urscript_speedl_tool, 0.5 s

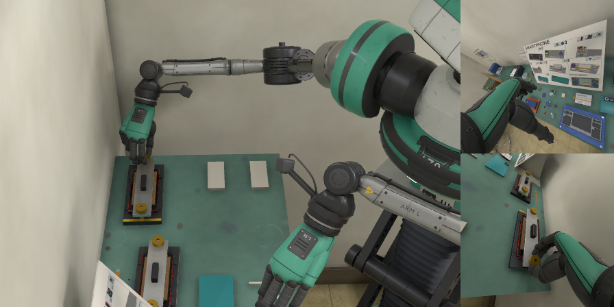R -214 1126 1242, 0 100 0, -34 0 -94, 21, tips 17 30 124, 23 65 125, 6 66 124, -9 41 62, -21 39 56. L 95 870 631, 0 100 0, 68 0 73, 96, tips 15 12 123, 21 -106 124, 4 -106 125, -13 -107 122, -28 -104 102. Base. Camera 1183, 0 67 74, 100 -1 0

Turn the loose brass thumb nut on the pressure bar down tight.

speedl(in_tool([0.000, 0.001, 0.000, -0.01, -0.01, 1.93]), a=5) # right
rq_move(241) # right
set_thumb([0.001, 0.003, 0.000]) # right
set_index([0.001, -0.002, -0.001]) # right
set_middle([0.000, -0.005, -0.001]) # right
set_ring([-0.001, 0.003, -0.009]) # right
set_little([-0.001, 0.002, -0.004]) # right
speedl(in_tool([0.000, 0.000, 0.000, 0.00, 0.00, 0.00]), a=5) # left
rq_move(0) # left
set_thumb([0.000, 0.000, 0.000]) # left
set_index([0.000, 0.000, 0.000]) # left
set_middle([0.000, 0.000, 0.000]) # left
set_ring([0.000, 0.000, 0.000]) # left
set_little([0.000, 0.000, 0.000]) # left
set_base([0.000, 0.000, 0.000])
